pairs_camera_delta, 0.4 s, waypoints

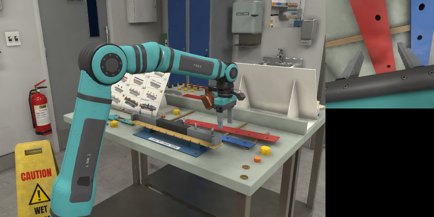R 272 64 1248, 6 96 27, -65 24 -72, 74. Base. Camera 477, -3 -95 -30

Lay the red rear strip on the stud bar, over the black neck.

position x=+2 y=+17 z=+5 | base forward=+0 left=+0 turn_left=+0.0
